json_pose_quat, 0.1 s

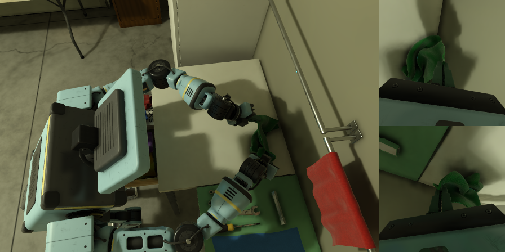R 792 -70 195, 58 28 -77, -64 73 -22, 4. L 774 104 269, 82 -5 -57, 57 -4 82, 3. Base. Camera 425 -345 1212, 6 44 -90, 99 -16 -1
{"right": {"position": [0.792, -0.070, 0.195], "rotation": [0.340, -0.364, 0.867, 0.016], "gripper": 0.004}, "left": {"position": [0.774, 0.104, 0.269], "rotation": [0.337, 0.648, 0.605, 0.316], "gripper": 0.003}, "base": [0.000, 0.000, 0.000]}

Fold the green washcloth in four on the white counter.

{"right": {"position": [0.792, -0.070, 0.198], "rotation": [0.343, -0.370, 0.863, 0.014], "gripper": 0.006}, "left": {"position": [0.774, 0.105, 0.270], "rotation": [0.337, 0.647, 0.606, 0.316], "gripper": 0.001}}
